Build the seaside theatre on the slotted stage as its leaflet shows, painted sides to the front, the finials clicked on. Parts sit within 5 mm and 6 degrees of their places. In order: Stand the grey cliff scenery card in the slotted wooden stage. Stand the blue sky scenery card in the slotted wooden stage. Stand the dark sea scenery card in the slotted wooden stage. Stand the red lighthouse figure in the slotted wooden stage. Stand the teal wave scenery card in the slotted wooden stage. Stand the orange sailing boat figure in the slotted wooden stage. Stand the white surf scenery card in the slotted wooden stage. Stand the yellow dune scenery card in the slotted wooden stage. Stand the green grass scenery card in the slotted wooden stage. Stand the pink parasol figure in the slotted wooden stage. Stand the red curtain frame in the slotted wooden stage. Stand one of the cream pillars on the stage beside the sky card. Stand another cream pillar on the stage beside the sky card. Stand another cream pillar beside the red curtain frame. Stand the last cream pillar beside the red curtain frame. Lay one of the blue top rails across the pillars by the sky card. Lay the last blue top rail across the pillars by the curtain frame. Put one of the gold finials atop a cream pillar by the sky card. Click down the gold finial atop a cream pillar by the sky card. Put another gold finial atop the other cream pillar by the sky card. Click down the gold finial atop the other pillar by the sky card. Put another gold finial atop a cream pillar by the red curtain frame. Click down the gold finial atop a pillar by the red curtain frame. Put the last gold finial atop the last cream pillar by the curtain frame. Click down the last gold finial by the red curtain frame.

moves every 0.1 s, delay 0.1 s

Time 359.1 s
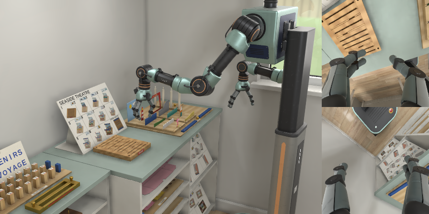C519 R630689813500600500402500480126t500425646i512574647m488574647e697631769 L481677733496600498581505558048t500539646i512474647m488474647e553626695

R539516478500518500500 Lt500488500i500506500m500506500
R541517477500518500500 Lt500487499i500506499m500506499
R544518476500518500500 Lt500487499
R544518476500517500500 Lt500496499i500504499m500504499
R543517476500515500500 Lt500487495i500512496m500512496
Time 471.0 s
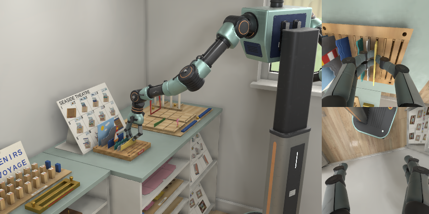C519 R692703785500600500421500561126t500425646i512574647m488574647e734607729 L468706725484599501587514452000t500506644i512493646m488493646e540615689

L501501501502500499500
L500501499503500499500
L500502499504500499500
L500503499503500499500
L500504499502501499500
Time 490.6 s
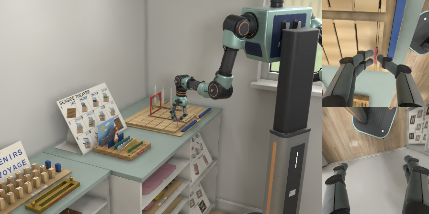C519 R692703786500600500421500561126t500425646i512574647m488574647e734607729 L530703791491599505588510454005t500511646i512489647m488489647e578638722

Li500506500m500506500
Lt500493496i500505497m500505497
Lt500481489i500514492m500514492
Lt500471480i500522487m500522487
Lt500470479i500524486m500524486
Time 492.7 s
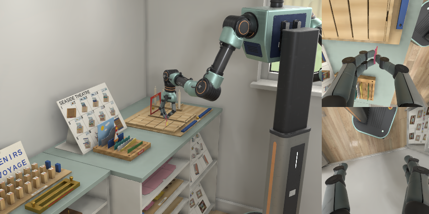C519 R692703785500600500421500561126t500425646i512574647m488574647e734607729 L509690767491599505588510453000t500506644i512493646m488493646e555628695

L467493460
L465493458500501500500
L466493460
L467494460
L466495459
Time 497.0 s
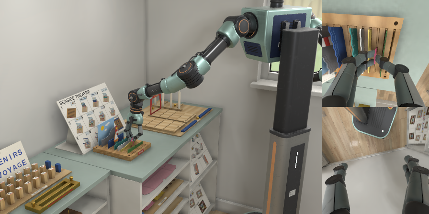C519 R692703785500600500421500561126t500425646i512574647m488574647e734607729 L469702717490599504588511454000t500506645i512493646m488493646e538609681

Lt500492496i500507497m500507497
Lt500501500i500499500m500499500
Lt500502500i500498500m500498500
Lt500503500i500497500m500497500
Lt500503500i500496500m500496500
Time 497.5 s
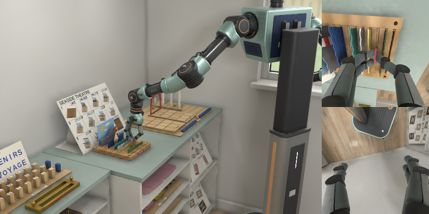C519 R692703785500600500421500561126t500425646i512574647m488574647e734607729 L469702717490599504588511454002t500509645i512490646m488490646e538609681

Lt500506500i500495500m500495500
hold
hold
hold
L501497501
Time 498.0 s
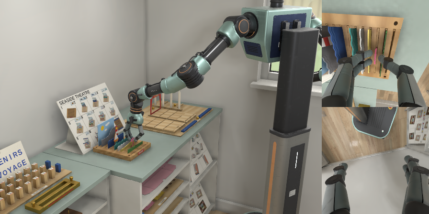C519 R692703785500600500421500561126t500425646i512574647m488574647e734607729 L469702717490599504588511454013t500515645i512486646m488485646e538609681

L501489501
L500480501
L499475506501497500500
L497473513501493501500
L494470523501489501500
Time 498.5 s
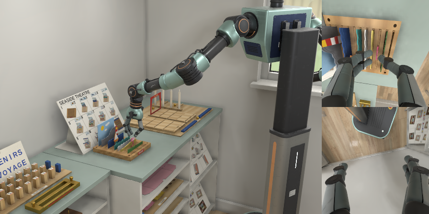C519 R692703785500600500421500561126t500425646i512574647m488574647e734607729 L468693720489599505590512458013t500515645i512486647m488485646e535603677

L491469531501487501500
L490469534502487501500
L492471530501489501500
L495479521501493500500
L497485515501495500500
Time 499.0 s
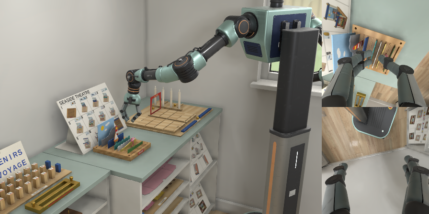C519 R692703786500600500421500561126t500425646i512574647m488574647e734607729 L464679735487599504596514477013t500515645i512486647m488485646e532603683

L498492507
L500496502
hold
hold
hold
B501500493
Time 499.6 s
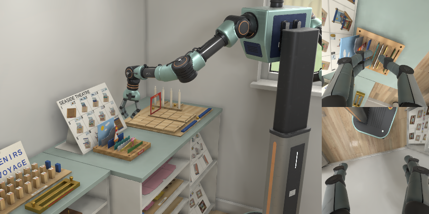C519 R692703785500600500421500561126t500425646i512574647m488574647e734607729 L463677736487599504597514479013t500515645i512486647m488485646e531603685

B502499479
B503498464
B504497450
B505496439
B505496431
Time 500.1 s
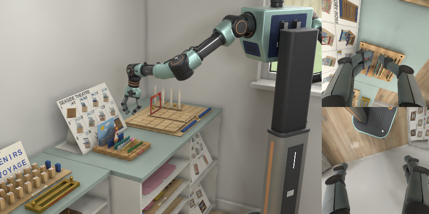C519 R698703782500600500428500570126t500425646i512574647m488574647e733607720 L465677759487599506594514468013t500515645i512486647m488485646e526603703

B505496424
B505496424
B506496427
B506496431
B505496438
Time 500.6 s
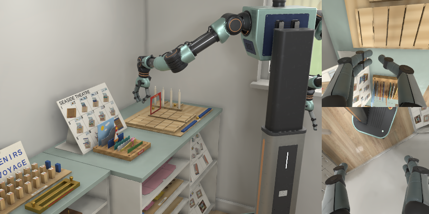C519 R710703771500600500449500586126t500425646i512574647m488574647e727607702 L479677811489599509582514444013t500515645i512486647m488485646e524603741

B504497449
B503498463
B501499478
hold
hold
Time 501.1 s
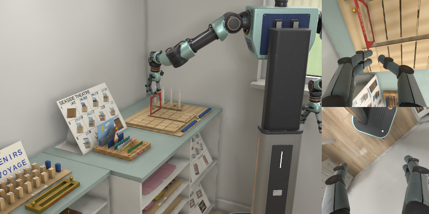C519 R716703765500600500462500592126t500425646i512574647m488574647e723607695 L493677837491599510573514433013t500515645i512486647m488485646e526603758

hold
hold
hold
L503499511500497500500t500503500i500497500m500497500
L505499522499493500500t500510500i500490500m500491500
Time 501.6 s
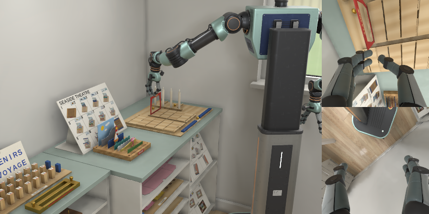C519 R716703764500600500462500592126t500425646i512574647m488574647e723607695 L492677836491599510573514433013t500515645i512485647m488485646e527604759

L508499533498488499500i500491500
L510498539498485499500
L510498538498486499500
L509498532499489500500
L505498518499494500500
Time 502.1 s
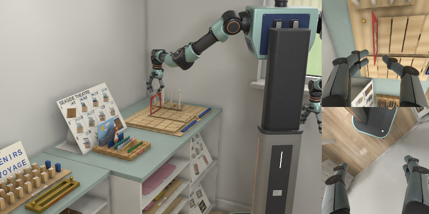C519 R716703765500600500462500592126t500425646i512574647m488574647e723607695 L496677854492599505586510451032t500525645i512476647m488477646e538610782

L502498506500497500500
L501498500
hold
hold
hold
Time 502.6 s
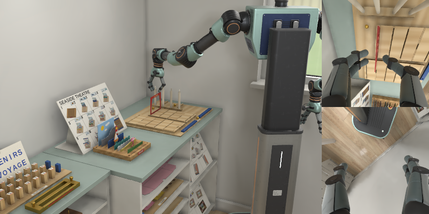C519 R716703764500600500462500592126t500425646i512574647m488574647e723607695 L497677857491600505588510454032t500525645i512476647m488476646e540610785

L501505500t500497500i500504500m500504500
L501511499t500496500i500505500m500505500
L501516499t500496500i500505500
L501517499t500496500i500505500m500505500
L501516499t500496500i500505500m500505500
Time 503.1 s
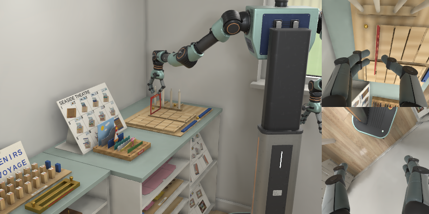C519 R716703765500600500462500592126t500425646i512574647m488574647e723607695 L497683857491600505588510454024t500521645i512481647m488481646e542610787

L500511499500500501500t500496500i500505500m500505500
Lt500496500i500505500m500505500
Lt500496500i500505500m500505500
Lt500496500i500505500m500505500
L501499499t500496500i500505500m500505500
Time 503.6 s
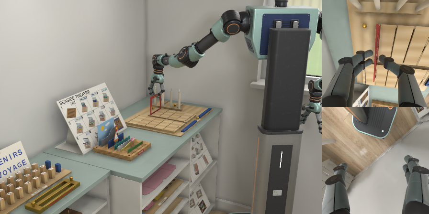C519 R716703765500600500462500592126t500425646i512574647m488574647e723607695 L497687857491599505588510454011t500515645i512488647m488488647e543611788

L501499499t500496500i500505500m500505500
Lt500496500i500505500m500505500
Lt500496501i500505500m500505500
L501498499t500501500i500501500m500501500
L501494499t500489494i500509495m500509495
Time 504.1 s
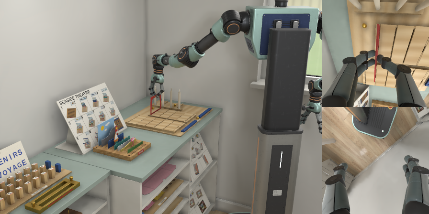C519 R716703765500600500462500592126t500425646i512574647m488574647e723607695 L497687857491599505588510454000t500511646i512494647m488494647e543611788

L501490499t500477486i500518490m500518490
L501482499t500470480i500523486m500523486
L502477499500501500500
L504476496501505500500t500472482i500523487
L508479493501510499500
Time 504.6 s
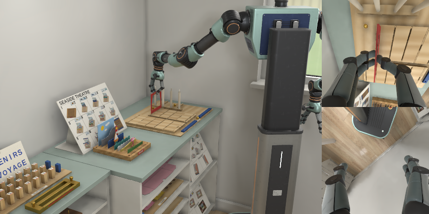C519 R716703765500600500462500592126t500425646i512574647m488574647e723607695 L497679857491599505588511453000t500509644i512495646m488495646e540611784

L514480489501515499500m500523487
L518479486501517499500
L519480485501517499500
L517481487501515499500
L515484489500512500500
